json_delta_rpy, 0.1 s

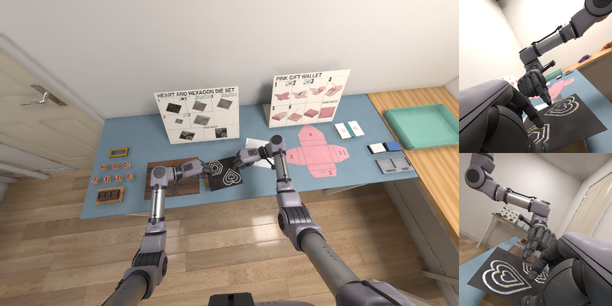R 468 -52 85, -19 54 -82, -1 84 55, 10, tips 15 29 125, 22 64 126, 5 44 75, -11 40 66, -27 38 60. L 442 93 85, 4 -57 -82, -33 77 -54, 10, tips 15 -29 124, 22 -64 125, 5 -44 74, -11 -40 67, -27 -38 60. Base. Head -3 66. Camera 219 -2 831, 41 -2 -91, -5 -100 0

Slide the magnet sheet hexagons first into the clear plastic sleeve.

{"right": {"grip": 0.00}, "left": {"position": {"x": -0.3, "y": -0.3, "z": -0.1}, "grip": 0.00}, "base": {"forward": 9.1, "left": -22.5, "turn_left": -1.2}}
